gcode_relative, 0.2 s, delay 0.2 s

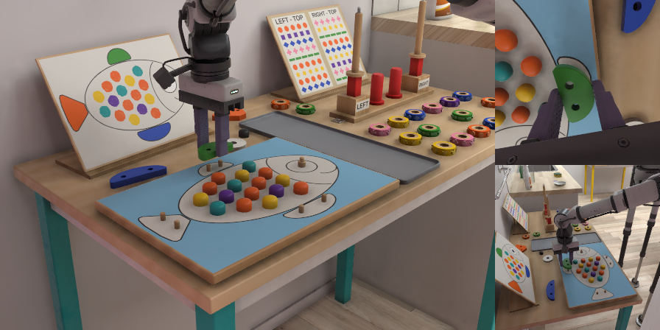R 736 16 829, 0 0 -100, 96 -29 0, 36. Base. Camera 254 837 1200, 41 -82 -40, -89 -45 -1

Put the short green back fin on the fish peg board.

G91 G1 X-0.9 Y-0.3 Z-7.4 A0.0 B0.0 C0.0 S26.3
